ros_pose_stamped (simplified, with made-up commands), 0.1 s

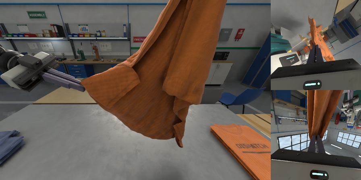R 444 -187 795, 66 75 -3, -75 66 4, 6. L 444 184 429, 1 -91 -41, 91 -16 38, 3. Base. Head 0 27. Camera 162 0 560, 89 0 -45, 0 -100 0
right_pose: {position: {x: 0.4442, y: -0.1871, z: 0.7947}, orientation: {x: -0.283, y: 0.660, z: 0.300, w: 0.629}}
right_gripper: {position: 0.0056}
left_pose: {position: {x: 0.4440, y: 0.1837, z: 0.4292}, orientation: {x: 0.703, y: 0.456, z: -0.290, w: 0.462}}
left_gripper: {position: 0.0031}
base: {forward: 0.0000, left: 0.0000, turn_left: 0.000}
head: {pan: 0.001, tilt: 0.470}

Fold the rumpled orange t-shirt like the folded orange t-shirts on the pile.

right_pose: {position: {x: 0.4493, y: -0.2022, z: 0.7827}, orientation: {x: -0.269, y: 0.679, z: 0.278, w: 0.624}}
right_gripper: {position: 0.0069}
left_pose: {position: {x: 0.4484, y: 0.1990, z: 0.4526}, orientation: {x: 0.709, y: 0.467, z: -0.236, w: 0.473}}
left_gripper: {position: 0.0000}
base: {forward: -0.0001, left: 0.0000, turn_left: 0.000}
